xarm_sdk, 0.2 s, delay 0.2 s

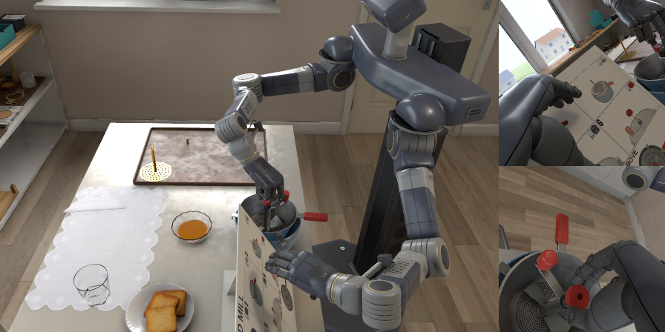R 425 103 181, 0 0 -100, -67 74 0, 25, tips 15 26 125, 24 65 126, 7 67 127, -10 40 66, -22 39 60. L 473 408 221, 15 -48 -87, -51 71 -48, 96, tips 15 12 123, 21 -106 124, 4 -106 125, -13 -107 122, -28 -104 102. Base. Camera 771 953 992, -25 -75 -61, -95 31 2
right.set_servo_cartesian([424.5, 103.4, 180.9, 180.0, 0.1, -137.8])
right.set_gripper_position(221)
right.move_thumb(14.8, 26.1, 125.3)
right.move_index(23.9, 65.0, 126.5)
right.move_middle(6.8, 67.0, 126.7)
right.move_ring(-9.9, 40.4, 66.1)
right.move_little(-21.6, 39.1, 59.5)
left.set_servo_cartesian([472.9, 408.2, 220.7, -150.9, -8.0, -149.1])
left.set_gripper_position(850)
left.move_thumb(15.1, 12.0, 123.1)
left.move_index(21.1, -105.7, 124.2)
left.move_middle(4.0, -106.2, 125.3)
left.move_ring(-12.5, -106.9, 121.5)
left.move_little(-28.1, -104.4, 102.2)
base.move(0.0, 0.0, 0.0)

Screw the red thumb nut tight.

right.set_servo_cartesian([424.5, 102.0, 179.1, 180.6, 0.2, -163.0])
right.set_gripper_position(82)
right.move_thumb(16.7, 43.9, 118.7)
right.move_index(22.7, 58.8, 122.3)
right.move_middle(5.7, 59.2, 121.6)
right.move_ring(-9.9, 40.4, 63.1)
right.move_little(-20.6, 39.1, 56.5)
left.set_servo_cartesian([473.1, 407.7, 220.9, -150.9, -8.0, -149.1])
